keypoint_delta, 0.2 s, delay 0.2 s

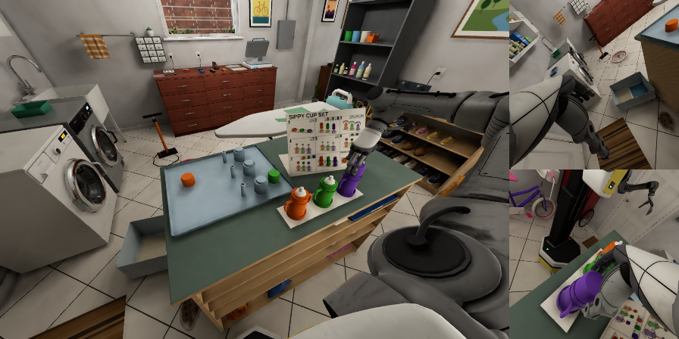R 408 428 525, 0 100 -1, -77 -1 -64, 71, tips 11 7 134, 25 94 135, 7 95 135, -11 43 70. L -636 326 8, 0 100 0, 46 0 -89, 104, tips 9 10 133, 25 -112 135, 6 -113 135, -11 -113 131. Base. Head -27 40. Camera 578, 0 65 76, 100 0 0

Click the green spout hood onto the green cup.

R463440509512500498488500502t499496500i500505500m500505500r500500501 L500500500500500499500500499
